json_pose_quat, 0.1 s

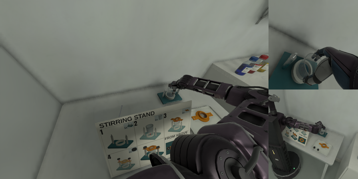R 384 -536 85, 0 0 -100, 78 -62 0, 57, tips 13 5 104, 20 75 105, 5 74 105, -8 36 47, -18 35 43. Base. Head -30 46. Camera 119 -44 591, 60 -35 -72, -50 -87 0
{"arm": {"position": [0.384, -0.536, 0.085], "rotation": [0.002, 0.900, 0.435, 0.000], "gripper": 0.057, "thumb": [0.013, 0.005, 0.104], "index": [0.020, 0.075, 0.105], "middle": [0.005, 0.074, 0.105], "ring": [-0.008, 0.036, 0.047], "little": [-0.018, 0.035, 0.043]}, "base": [0.000, 0.000, 0.000], "head": [-0.525, 0.802]}

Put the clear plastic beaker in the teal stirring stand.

{"arm": {"rotation": [0.001, 0.900, 0.435, 0.000], "gripper": 0.042, "thumb": [0.013, 0.014, 0.104], "index": [0.019, 0.070, 0.105], "middle": [0.005, 0.070, 0.105]}}
